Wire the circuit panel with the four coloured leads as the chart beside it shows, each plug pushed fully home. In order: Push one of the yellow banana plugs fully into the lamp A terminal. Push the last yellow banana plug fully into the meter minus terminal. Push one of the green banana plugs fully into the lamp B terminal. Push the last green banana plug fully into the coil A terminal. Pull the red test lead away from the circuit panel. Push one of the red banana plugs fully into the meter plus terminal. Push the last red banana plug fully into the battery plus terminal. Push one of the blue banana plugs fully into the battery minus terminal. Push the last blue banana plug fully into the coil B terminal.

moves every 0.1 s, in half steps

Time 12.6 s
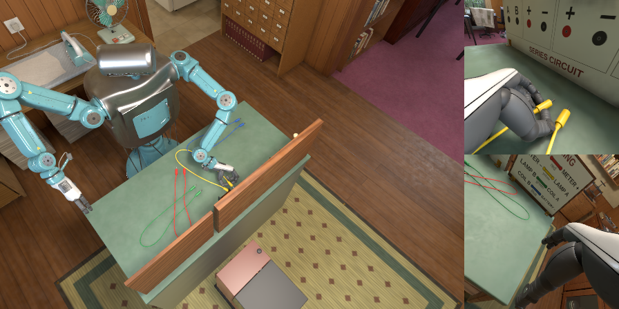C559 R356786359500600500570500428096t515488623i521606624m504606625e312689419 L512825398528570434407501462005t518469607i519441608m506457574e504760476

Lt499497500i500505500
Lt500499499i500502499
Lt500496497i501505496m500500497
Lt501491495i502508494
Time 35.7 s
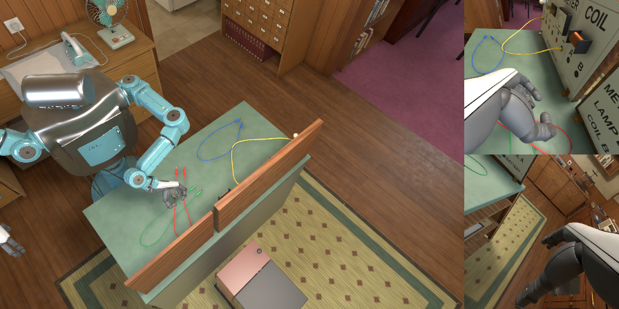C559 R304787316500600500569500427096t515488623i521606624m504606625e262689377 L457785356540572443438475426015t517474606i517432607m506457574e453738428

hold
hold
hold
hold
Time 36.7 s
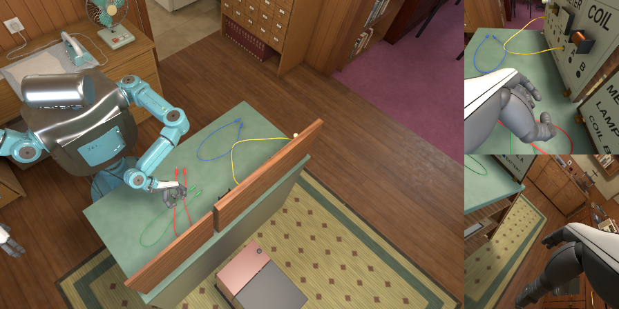C559 R305786316500600500569500427096t515488623i521606624m504606625e261689377 L457786358542572444440476424015t517474606i517432607m506457574e452738427

L495526534507472495500e483490484
L493534541509466496500e478492479
L493536543509462496500e476496477
L493536543509462496500e476494479
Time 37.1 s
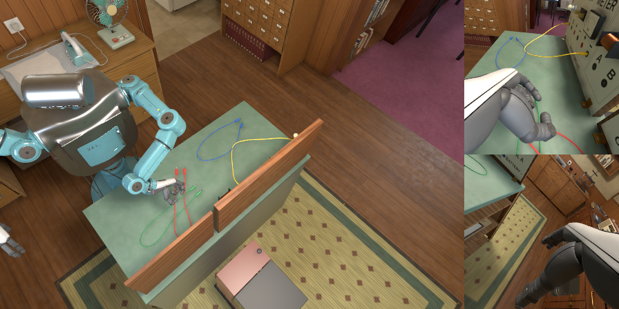C559 R305786316500600500569500427096t515488623i521606624m504606625e261689377 L456793367555573460459482411015t517474606i517432607m506457574e448736423

L495538544511462498500e476496479
L495538544511462498500e476498480
L497540542510462500500e477506481
L498542540510462500500e484518486
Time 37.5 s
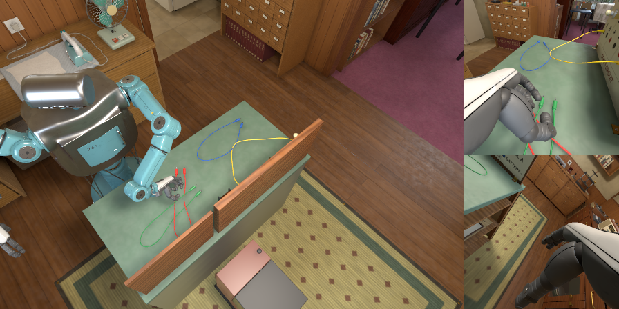C559 R305786316500600500569500427096t515488623i521606624m504606625e261689377 L456801377565574482485489402015t517474606i517432607m506457574e443736419

L498544538510464500500e492536490
L500546537510464502500
L503548535510464502500
L504548529510466502500e497558497
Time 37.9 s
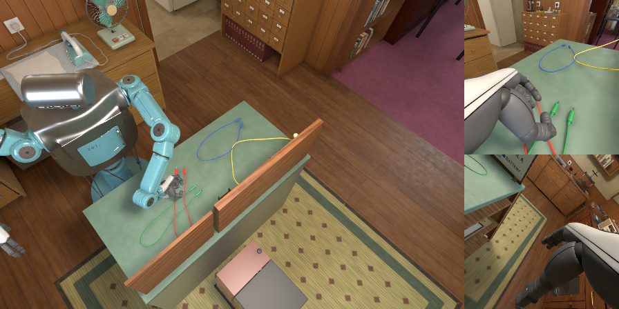C559 R305786316500600500569500427096t515488623i521606624m504606625e261689377 L456811386566575505512496401015t517474606i517432607m506457574e441745417

L506544522508472502500e496556499
L505532513504482501500
L505516507502492500500
L502506500
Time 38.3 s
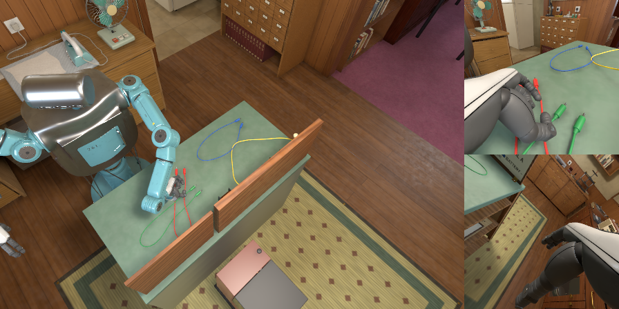C559 R305786316500600500569500427096t515488623i521606624m504606625e261689377 L457818390564575518527500404015t517474606i517432607m506457574e441753417

hold
L500500500500500500500
hold
L502500500
L510504502501500496500
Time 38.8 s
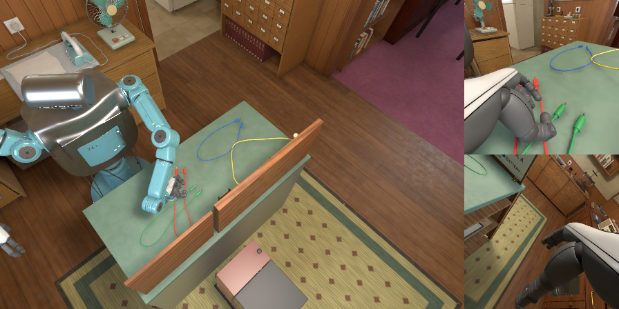C559 R305786316500600500569500427096t515488623i521606624m504606625e261689377 L457818390564575518527500404015t517474606i517432607m506457574e440753417

L522508505501500494500
L533516507502500490500
L541524509503502488500e501530504
L531528507502502490500e499538506
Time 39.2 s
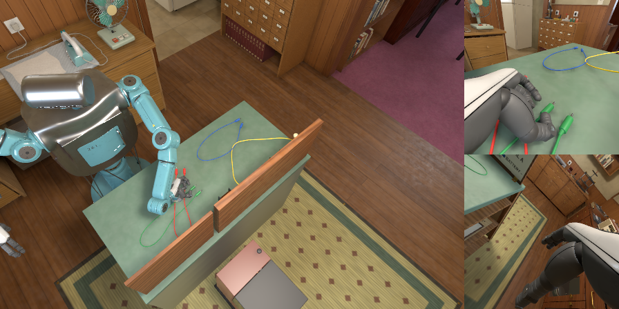C559 R305786316500600500569500427096t515488623i521606624m504606625e261689377 L465822391569570519527500404015t517474606i517432607m506457574e440757418

L518528504e495534505
L506520501e494522501
L500512500e496512499
L500506500
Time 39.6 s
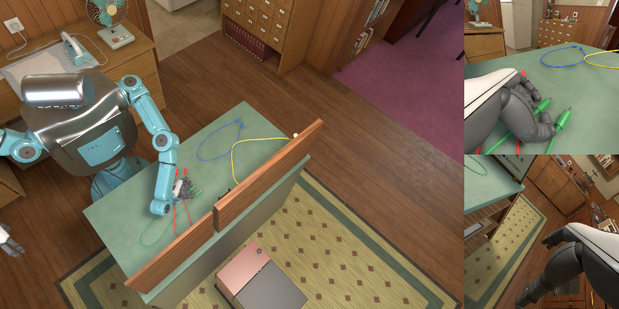C559 R305786316500600500569500427096t515488623i521606624m504606625e261689377 L466825391570569519527500404015t517474606i517432607m506457574e439762418

Lt501500501m500499500
hold
hold
hold
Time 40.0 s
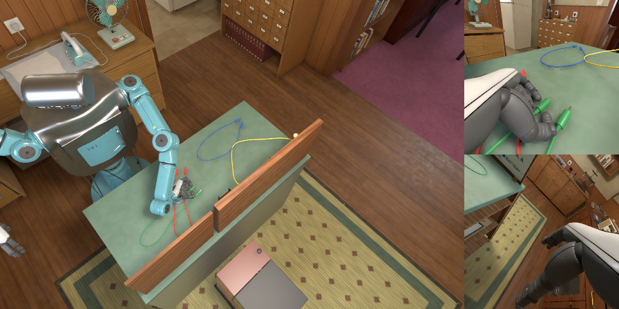C559 R305786316500600500569500427096t515488623i521606624m504606625e261689377 L466825391569569519527500404015t518474607i517432607m506456574e439762418

hold
Lm501500501
Lt500495500i500504501
hold
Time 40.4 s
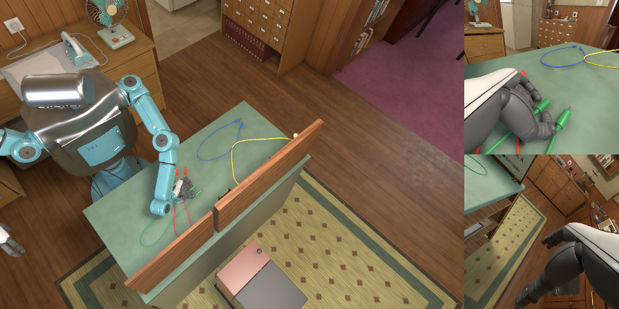C559 R305786316500600500569500427096t515488623i521606624m504606625e261689377 L466825391569569519527500404012t518472607i517434608m506457574e439762418

Li501505500
Li501506500
Lt500499500i501505500
Lt500498500i500505500
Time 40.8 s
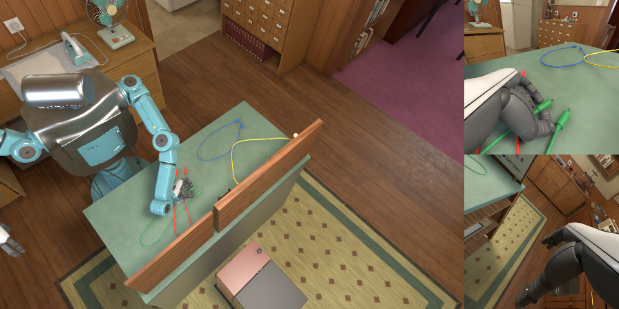C559 R305786316500600500569500427096t515488623i521606624m504606625e261689377 L466825391569569519526501404006t518469607i518440608m507457574e440762418

Lt500497499i500506499
Lt500499499i500501499
Lt500497498i501504498m500500499
Lt501492496i502508495m500500497
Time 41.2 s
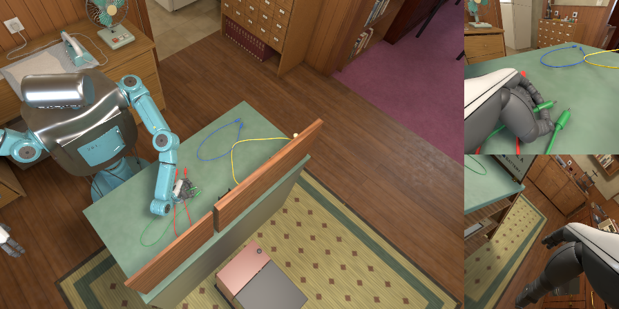C559 R305786316500600500569500427096t515488623i521606624m504606625e261689377 L466825392569569520526501404003t518467606i519443608m506457574e440762418

Lt501489495i502511494
Lm500500497
L500502500i502510495m500500497
L500494500t501490495m500500497
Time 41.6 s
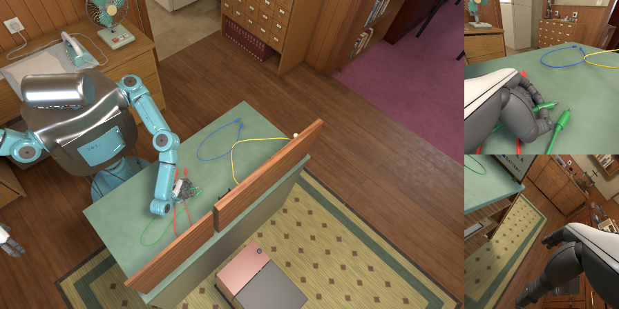C559 R305786316500600500569500427096t515488623i521606624m504606625e261689377 L466825392569569519526501404002t518466606i519444608m506456571e440762418

L508476502500506500500t501490495m500500497
L519452506500514500500t501489495i501511494m500500497e534450515
L536432512500522502500e551428531
L555422520500530502500m500500497
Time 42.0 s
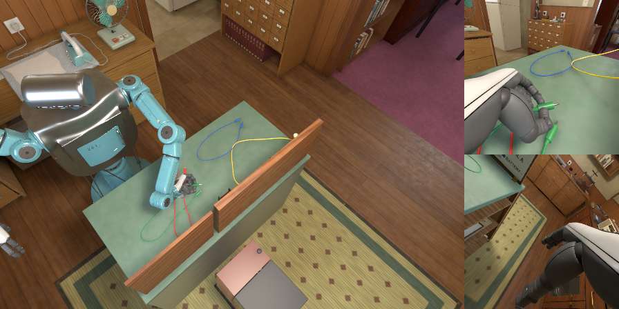C559 R305786316500600500569500427096t515488623i521606624m504606625e261689377 L472814393571570510514500401001t517466606i519444608m506456568e446753422

L571422523500536502500
L577426524499538504500m500500497e547406559
L576430526501538504500e539410566
L578432527502538502500m500500497e537426575
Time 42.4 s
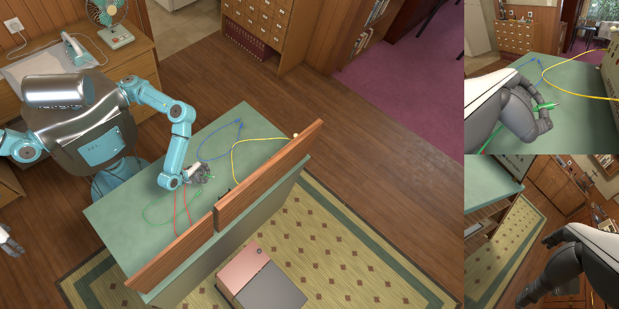C559 R305786316500600500569500427096t515488623i521606624m504606625e261689377 L488798398569572490486500401001t517466606i519444608m506456564e457734435

L578438527502538502500
L576440526502536502500
L561452521502530502500
L540468513502520502500
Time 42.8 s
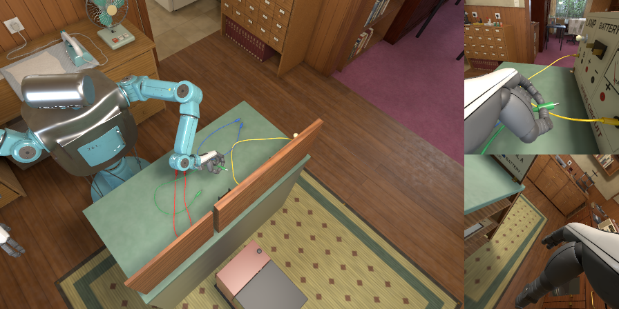C559 R305786316500600500569500427096t515488623i521606624m504606625e261689377 L502787402563573475462501407001t517466606i519444608m506456563e464723452

L522484505500510500500
L508494502
hold
L500500500500500500500
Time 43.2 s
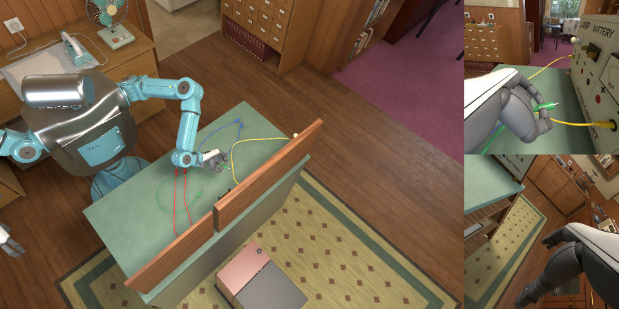C559 R305786316500600500569500427096t515488623i521606624m504606625e261689377 L504786402563573473460501408001t517466606i519444608m506456563e464722455

hold
hold
hold
hold
B500504500
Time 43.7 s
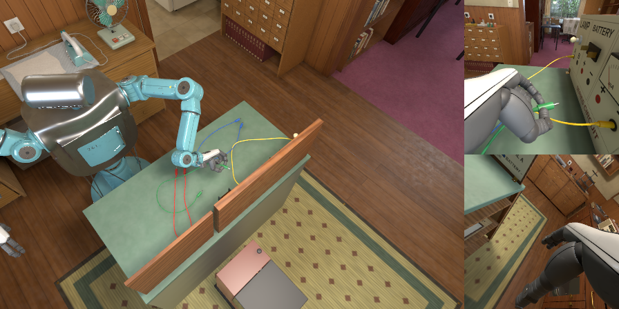C559 R305786316500600500569500427096t515488623i521606624m504606625e261689377 L504786402563573473460501409001t517466606i519444608m506456563e464722455

B500513500
B501527499
B501540499
B501550499
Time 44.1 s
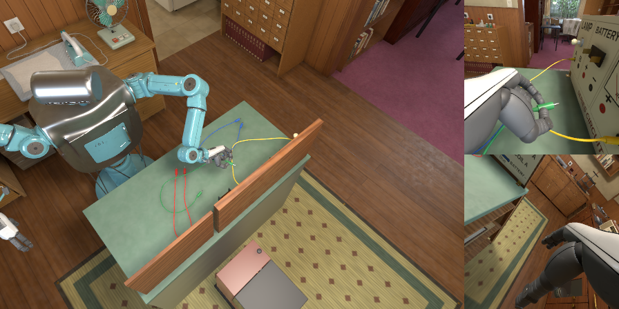C559 R312787323500600500569500427096t515488623i521606624m504606625e269689384 L511786409563573473459501409001t517466606i519444608m506456563e472722462

B501556500
B501559499
B501558499
B501554499
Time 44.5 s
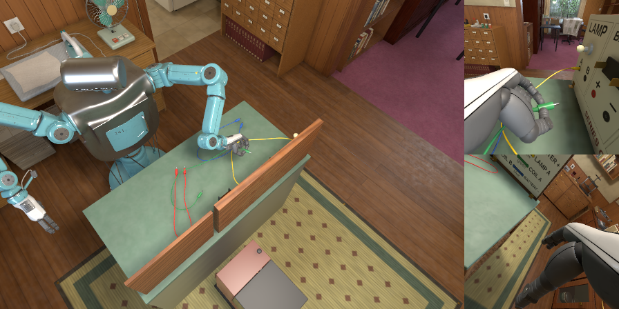C559 R331786341500600500568500427096t515488623i521606624m504606625e288689402 L531786426562573472459500409001t517466606i519444608m506456563e491722479

B501547499
B501537499
B500524500
B500510500
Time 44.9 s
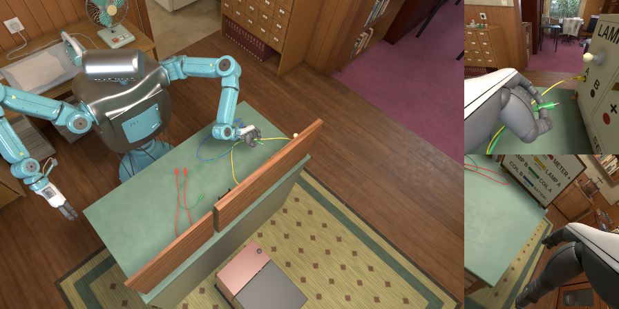C559 R344786353500600500568500427096t515488623i521606624m504606625e301689414 L544786438562573472459500409001t517466606i519444608m506456563e504722491

hold
hold
L500500500
hold
